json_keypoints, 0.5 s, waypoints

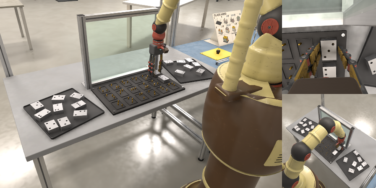R 612 193 42, 1 0 -100, 27 -96 0, 52. Base. Camera -526 680 648, 80 -28 -54, -31 -95 4
{"arm": {"points": [610.2, 193.5, 161.8, 601.7, 228.2, 41.7, 621.5, 158.6, 41.9]}, "base": [0.0, 0.0, 0.000]}

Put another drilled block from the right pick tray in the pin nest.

{"arm": {"points": [609.4, 185.7, 185.9, 599.8, 220.0, 65.7, 621.4, 150.9, 66.1]}, "base": [0.2, 0.0, 0.000]}
